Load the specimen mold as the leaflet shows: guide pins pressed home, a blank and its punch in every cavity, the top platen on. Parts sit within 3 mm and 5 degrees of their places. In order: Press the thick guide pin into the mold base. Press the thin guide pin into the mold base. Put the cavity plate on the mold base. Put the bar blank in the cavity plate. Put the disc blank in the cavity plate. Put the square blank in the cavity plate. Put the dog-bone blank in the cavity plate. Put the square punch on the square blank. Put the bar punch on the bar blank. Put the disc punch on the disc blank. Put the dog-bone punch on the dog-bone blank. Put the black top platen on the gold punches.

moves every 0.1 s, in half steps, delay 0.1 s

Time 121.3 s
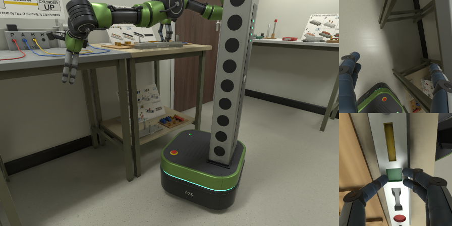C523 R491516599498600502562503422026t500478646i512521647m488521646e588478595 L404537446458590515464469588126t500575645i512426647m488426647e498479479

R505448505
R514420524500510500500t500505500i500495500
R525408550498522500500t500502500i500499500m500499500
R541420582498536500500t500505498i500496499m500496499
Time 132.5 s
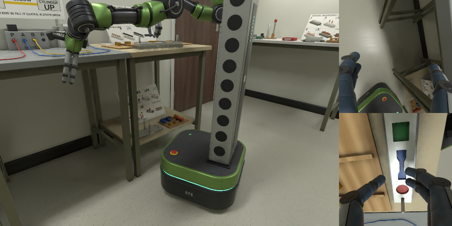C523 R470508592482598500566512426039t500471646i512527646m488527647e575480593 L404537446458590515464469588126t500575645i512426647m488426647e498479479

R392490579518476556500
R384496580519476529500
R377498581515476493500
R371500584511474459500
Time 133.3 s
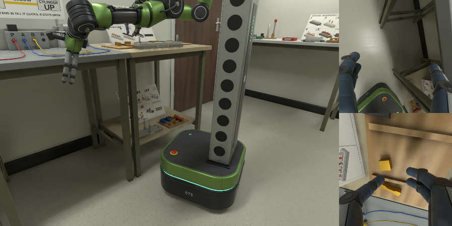C523 R431509618490599501585510448041t500470646i512528646m488528647e532475597 L404537446458590515464469588126t500575645i512426647m488426647e498479479

R483530517497496482500
R497516507
hold
hold
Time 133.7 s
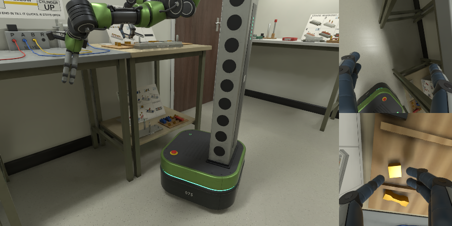C523 R428513621502600499587498450041t500470646i512528646m488528647e526473598 L404536446458590515464469588126t500575645i512426647m488426647e498479479

hold
hold
hold
R504508501500498500500
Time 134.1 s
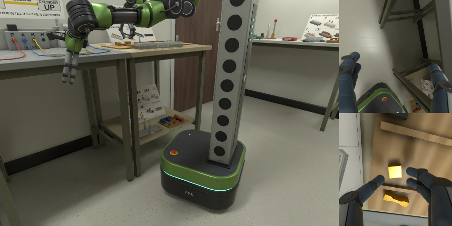C523 R427514621502600499587498450041t500470646i512528646m488528647e526473598 L404537446458590515464469588126t500575645i512426647m488426647e498479479

R504518501
R502528502
R502532502
R502530502
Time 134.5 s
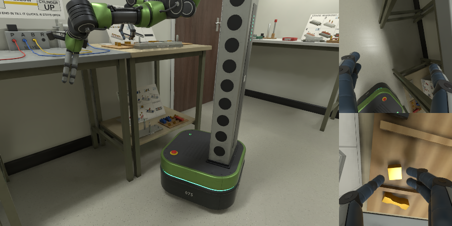C523 R428517621502600499587498451041t500470646i512528646m488528647e527473598 L404537446458590515464469588126t500575645i512426647m488426647e498479479

R502524502
R502516500
hold
hold
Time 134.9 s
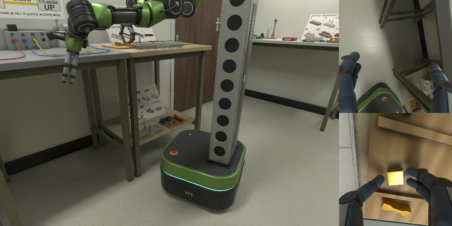C523 R428521621502600499587498451041t500470645i512528646m488528647e527473598 L404537446458590515464469588126t500575645i512426647m488426647e498479479

hold
R502498502
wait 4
R502498502
hold
hold
Rt500505500i500495500m500495500
hold
Rt500505500m500495500
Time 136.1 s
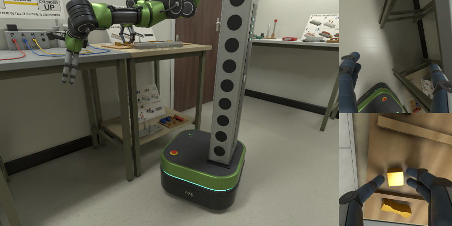C523 R428521621502600499587498451040t500471646i512528646m488528647e527473598 L404537446458590515464469588126t500575645i512426647m488426647e498479479

Rt500505500i500495500m500495500
Rt500505500i500495500m500495500
Rt500505500m500495500
Rt500503499i500498499m500497499
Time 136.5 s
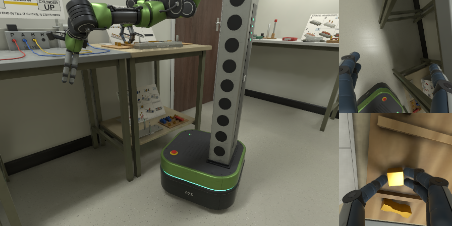C523 R428521621502600499587498451028t500477646i512522647m488522647e527473598 L404537446458590515464469588126t500575645i512426647m488426647e498479479

Rt500511496i500492497m500491497
Rt500519492i500486495m500485494
Rt500521491i500484495m500483494
R502494502i500484495m500483494
R502490502
R502484502i500483494
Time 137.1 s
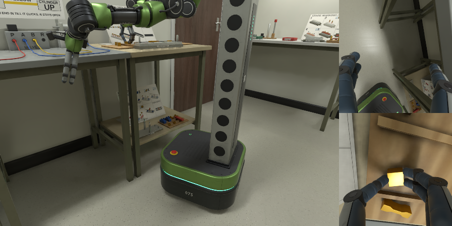C523 R428521621502600499587498451024t500480645i512521646m488521647e527473598 L404537446458590515464469588126t500575645i512426647m488426647e498479479

R502476500
R504472499
R504468499
R502474502
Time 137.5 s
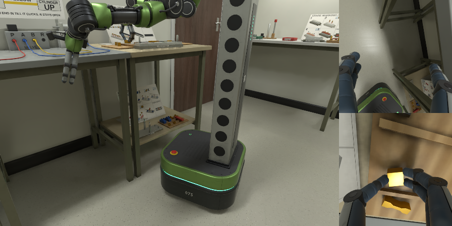C523 R428518621502600499587498451024t500480645i512521646m488521647e527473598 L404537446458590515464469588126t500575645i512426647m488426647e498479479

R502482502
hold
hold
hold
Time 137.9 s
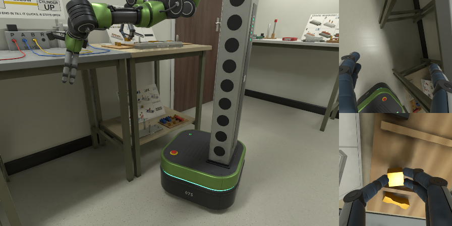C523 R428515621502600499587498451024t500480645i512521646m488521647e526473598 L404537446458590515464469588126t500575645i512426647m488426647e498479479

R508476499501500504500
R519454494502502510500
R548440485505506530500
R583438475507512550500
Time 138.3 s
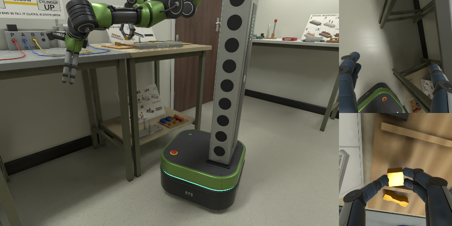C523 R429511621498600500587501450024t500480645i512521646m488521647e531475597 L404537446458590515464469588126t500575645i512426647m488426647e498479479

R616454465508516566500
R633470458507520570500
R640484454501520561500
R640492454494520544500
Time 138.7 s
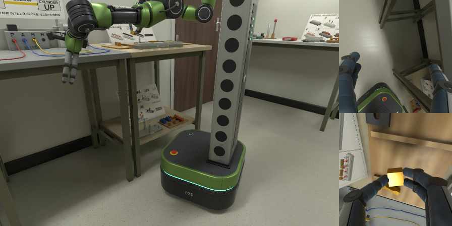C523 R446504615465593506576532443024t500480644i512521646m488521647e567481591 L404536446458590515464469588126t500575645i512426647m488426647e498479479

R636494455487520517500
R632496456482522489500
R629496458478522459500
R627502459479520439500
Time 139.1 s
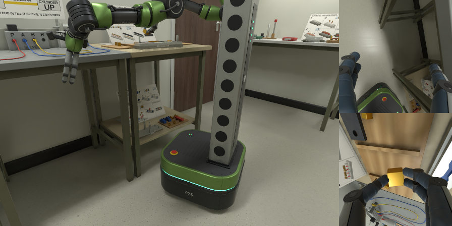C523 R465503609455589505566536434024t500480644i512521646m488521647e586478591 L404536446458590515464469588126t500575645i512426647m488426647e498479479

R618516458481516428500
R605532461484514432500
R574546472489508449500
R544550484
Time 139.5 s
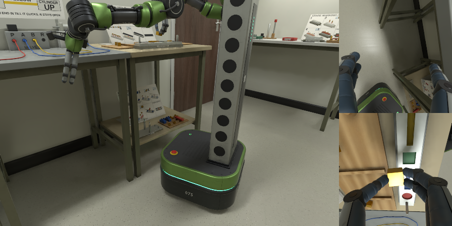C523 R487507601492600497565503424024t500480644i512521646m488521647e585479593 L404537446458590515464469588126t500575645i512426647m488426647e498479479

R521538494497502486500
R510520498
hold
hold
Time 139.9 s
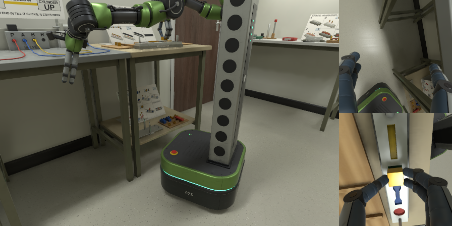C523 R491513600500600496564496423024t500480644i512521646m488521647e585479593 L404537446458590515464469588126t500575645i512426647m488426647e498479479

hold
hold
hold
R500502500503498495500
R500504500505498493500
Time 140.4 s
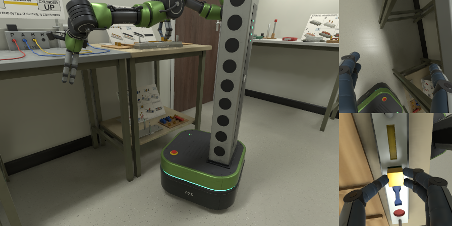C523 R491513600502600496564496423024t500480644i512521646m488521647e585479593 L404537446458590515464469588126t500575645i512426647m488426647e498479479

R500506498505498493500
hold
R502504500
R502504502
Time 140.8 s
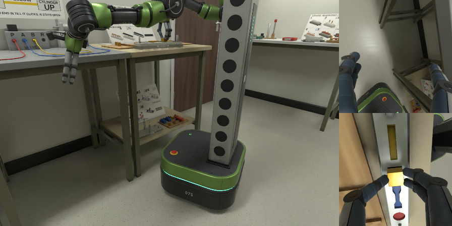C523 R490514600505600498564496423024t500480644i512521646m488521647e583479593 L404537446458590515464469588126t500575645i512426647m488426647e498479479

R502506502
R502508502
R502508502
R502506500t500518493m500482493
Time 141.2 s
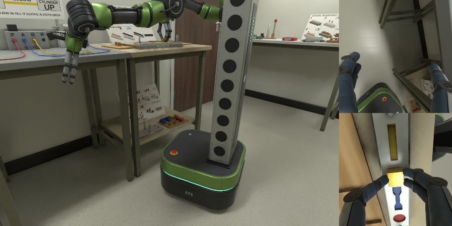C523 R490515600505600498564495423024t500480644i512521646m488521647e583479593 L404537446458590515464469588126t500575645i512426647m488426647e498479479

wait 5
R502500500
hold
hold
hold
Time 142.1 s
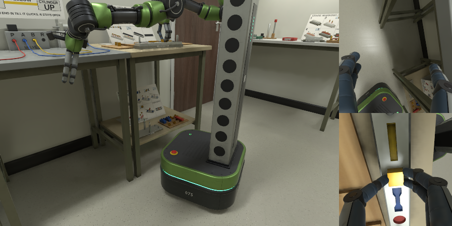C523 R490516600505600498564496423024t500480645i512521646m488521646e583479593 L404537446458590515464469588126t500575645i512426647m488426647e498479479

R502500500t500514495i500487495m500486495
Rt500505499i500495499m500495499
Rt500499500i500501500m500501500
Rt500498500i500502500m500502500
Rt500497500i500503500m500503500
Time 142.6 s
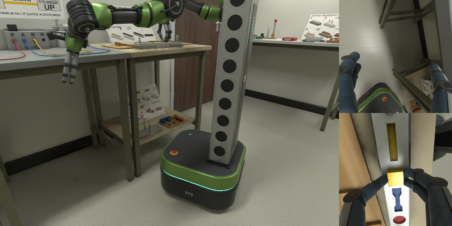C523 R490516600505600498564496423027t500478645i512522646m488522647e583479593 L404537446458590515464469588126t500575645i512426647m488426647e498479479

Rt500496500i500504500m500504500
Rt500494500i500505500m500506500
hold
Rm500503500
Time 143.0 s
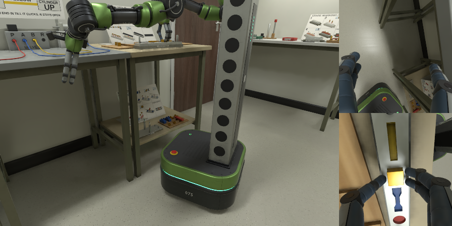C523 R490516599505600498564496423036t500473645i512527646m488527647e583479593 L404537446458590515464469588126t500575645i512426647m488426647e498479479

hold
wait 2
R502478502t500504501i500495500m500495500 L502482510494504489500t500491500i500509500m500509500
R501458508501502504500 L500462520487508476500t500488500i500512500m500512500
R491442530504504524500t500504500m500495500 L496436535479512461500t500488500i500511500m500511500
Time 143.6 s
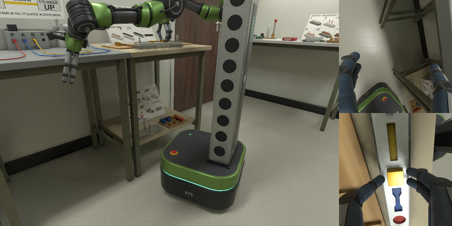C523 R490516599505600498564496423039t500471645i512528646m488528647e583479593 L404536446460590514464470588126t500574646i512428647m488428647e498479479

R480440557511506547500t500505500i500495500m500495500 L495416550473516452500t500489499i500511499m500511499
R469456585518508564500t500503499i500498500m500498499 L495400560472518458500t500489500i500511500m500511500
R460474603521510569500t500510497i500494498m500493498 L495392564477520472500t500489500i500511500m500511500
R455488612520512553500t500503499i500498499m500497499 L502390565478522500500t500488500i500512500m500512500
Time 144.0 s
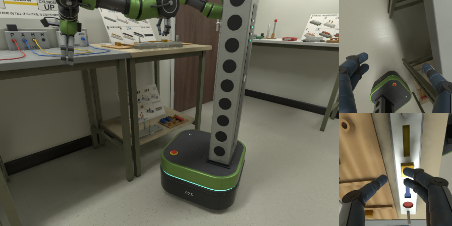C523 R487507607485599503561512422028t500477645i512522646m488522647e589478592 L404525453482598504467490594098t500558645i512443647m488443647e493478480

R450496615516514530500t500508497i500494498m500493498 L505390562480528524500t500488500i500512500m500512500
R445498620503516495500t500499501i500500501m500500501 L510394555477534543500t500489500i500512500m500512500
R439502623490514467500t500505499i500496499m500496499 L513400547475538551500t500488500i500512500m500512500
R438512619478512447500t500495503i500502502m500503502 L512416534476534547500t500488500i500512500m500512500
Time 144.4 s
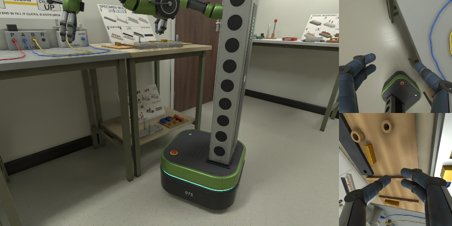C523 R477506628468594512551528418017t500483643i512518645m488517645e581479587 L404504464472596493484503599068t500543646i512458647m488458647e498479486

R444524608473508440500t500496502i500502501m500503501 L511436525480528536500t500488500i500512500m500512500
R461534578477506453500 L509460515488518523500t500488500i500512500m500512500
R480538546487504472500 Lt500488500i500512500m500512500
R495530519494502487500 Lt500496499i500503499m500503499
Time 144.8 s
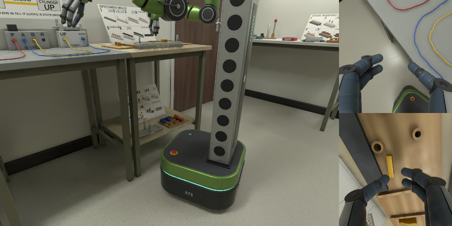C523 R468511645497600500551501414023t500479646i512519646m488519646e554480596 L405494468452587489498512599040t500529646i512472647m488472647e504480488

Lt500486495i500511497m500511497
R502506502 Lt500498500i500502500m500502500
Lt500488497i500510498m500510498
Lt500502502i500500501m500500501
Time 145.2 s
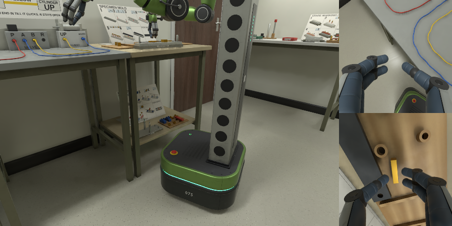C523 R468513646501600498550498414024t500479646i512520646m488520646e552480597 L405494468451587489498512599022t500519643i512480645m488480645e504480489

Lt500495499i500505499m500505499
Lt500505502i500498501m500498501
Li500498501m500498501
L504496499
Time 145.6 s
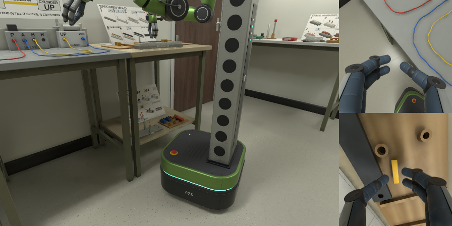C523 R468514646501600498550498414024t500479646i512520646m488520646e552480597 L405494468451587489498512599018t500518644i512482645m488482645e504480488

hold
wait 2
R502508500
R500518500500498500500
R502528500
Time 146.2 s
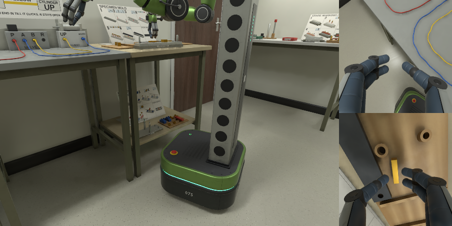C523 R468514646501600498550498414024t500479646i512520646m488520646e553480597 L405494468451587489498512599024t500521645i512480646m488480646e504480488

R502532500
R502530500
R502524502
R502516500
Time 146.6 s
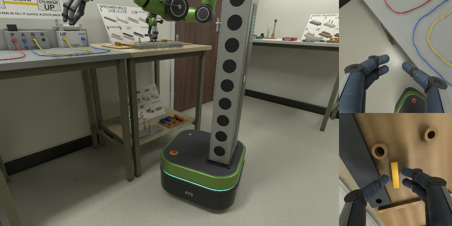C523 R468520646501600498551498414024t500479646i512520646m488520646e554480596 L405494468451587489498512599024t500521645i512480646m488480646e504480488

hold
R502502500
hold
hold
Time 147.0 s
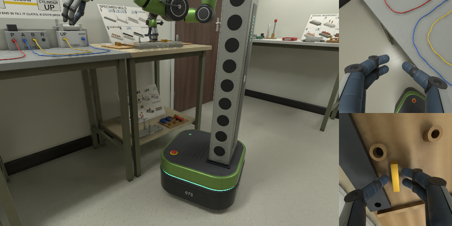C523 R468521646501600498551498414024t500479646i512520646m488520646e554480596 L405494468451587489498512599024t500521645i512480646m488480646e504480488

Rt500505500i500496500m500495500
hold
Rt500506500i500495500
Rt500506500i500495500m500495500
Rt500505500i500495500m500495500
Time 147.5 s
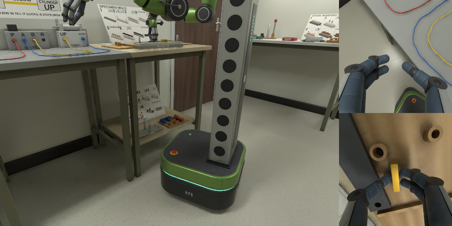C523 R468521646501600498551498414014t500484646i512516646m488516646e554480596 L405494468451587489498512599024t500521645i512480646m488480646e504480488

Rt500503500i500495500m500495500
Rt500502499i500499500m500499500
Rt500509496i500494498m500494498
Rt500517492i500488495m500488495
Rt500522488i500484492m500484492
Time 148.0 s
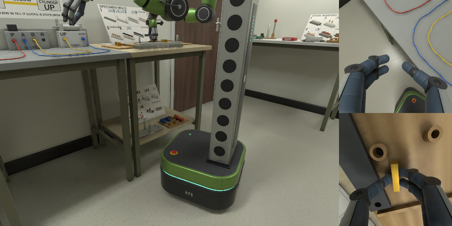C523 R468521646501600498551498414009t500487645i512513647m488513647e554480596 L405494468451587489498512599024t500521645i512480646m488480646e504480488

R502496500t500520489m500484492
R502490500t500520490i500483492m500483492
R502484500t500519491
R502478500
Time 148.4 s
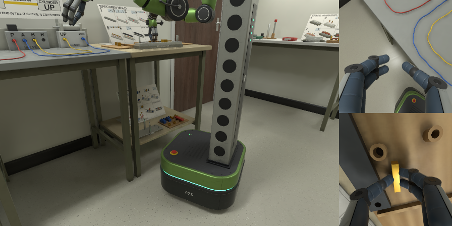C523 R468521646501600498551498414007t500489644i512513646m488513646e554480596 L405494468451587489498512599024t500521645i512480646m488480646e504480488

R502474500
R502470502
R500472502
hold
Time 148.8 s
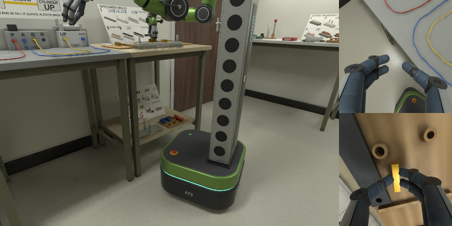C523 R468517646501600498551498414007t500489644i512513646m488513646e553480596 L405494468451587489498512599024t500521645i512480646m488480646e504480488

R502490500
hold
hold
hold
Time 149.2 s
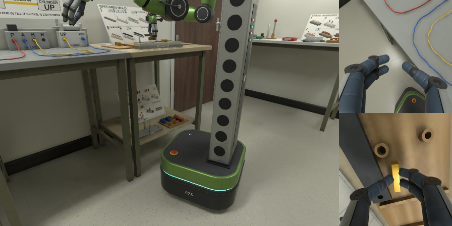C523 R468515646501600498551498414007t500489644i512513646m488513646e553480597 L405494468451587489498512599024t500521645i512480646m488480646e504480488

R504478499
R507456495502500502500
R516428485503498508500
R529414470506496513500
R552416450509494519500
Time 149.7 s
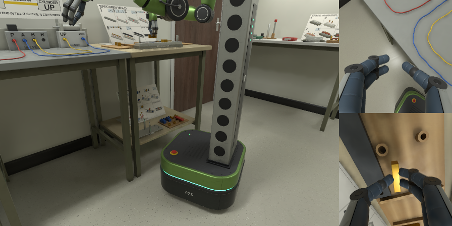C523 R469508645499600500552500414007t500489644i512513646m488513646e554481596 L405494468451587489498512599024t500521645i512480646m488480646e504480488

R569430431510492523500
R582454416508488521500
R589474411505488515500
R591488408499488504500
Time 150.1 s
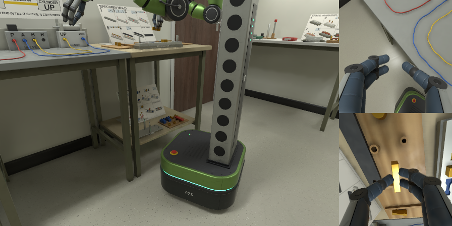C523 R478498635488599504554510417007t500489644i512513646m488513646e567481590 L405494468451587489498512599024t500521645i512480646m488480646e504480488

R589500409491488494500
R585516409484488479500t500518492m500482492
R580534414482488469500
R564558429484490466500
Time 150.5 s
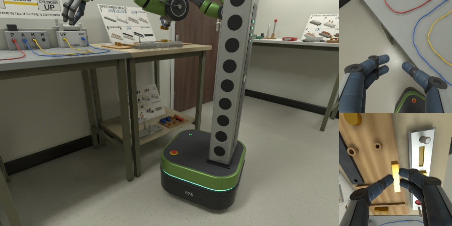C523 R492497620489599501560507420007t500489644i512513646m488513646e585478586 L405494468451587489498512599024t500521645i512480646m488480646e504480488

R550576448486492470500
R531576470
R518564485
R507540493
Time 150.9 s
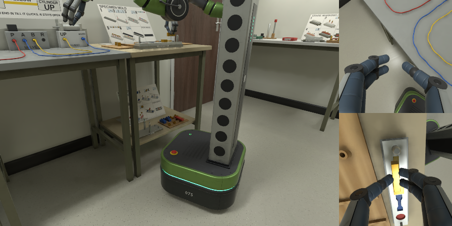C523 R502509610507600493564491424007t500489645i512513646m488513646e592477587 L405494468451587489498512599024t500521645i512480646m488480646e504480488

hold
R502506500
hold
hold
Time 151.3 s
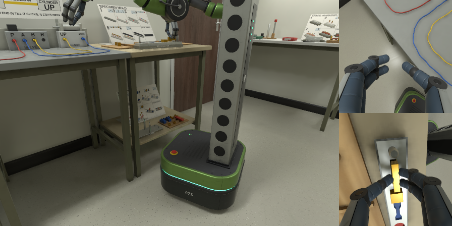C523 R502513609507599493564490424007t500489645i512513646m488513646e593476587 L405494468451587489498512599024t500521645i512480646m488480646e504480488

hold
R502502502
R502504502502500500500
R502506502
R500506500
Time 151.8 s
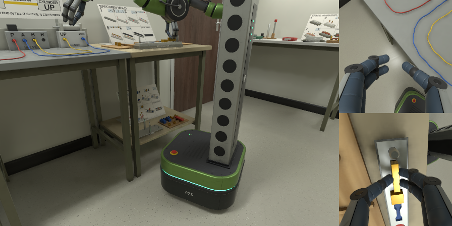C523 R502514610507599493564490424007t500489645i512513646m488513646e593476587 L405494468451587489498512599024t500521645i512480646m488480646e504480488

R500508500
R502508500
R502508500
R502508500
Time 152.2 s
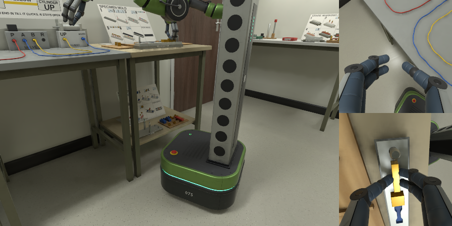C523 R502515610507600493564490424007t500489645i512513646m488513646e593476587 L405494468451587489498512599024t500521645i512480646m488480646e504480488

hold
hold
hold
hold
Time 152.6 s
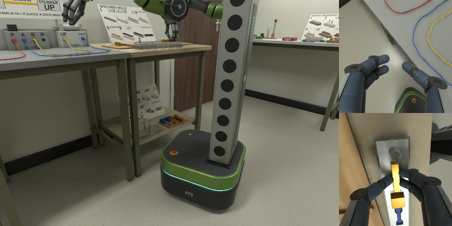C523 R502516610507600493564490424007t500489645i512513646m488513646e593476587 L405494468451587489498512599024t500521645i512480646m488480646e504480488

Rt500509496i500491496m500491496
Rt500499500i500499500m500499500
Rt500498500i500502500m500501500
Rt500498500i500503500m500503500
Rt500497500i500504500m500504500
Rt500494500i500506500m500506500
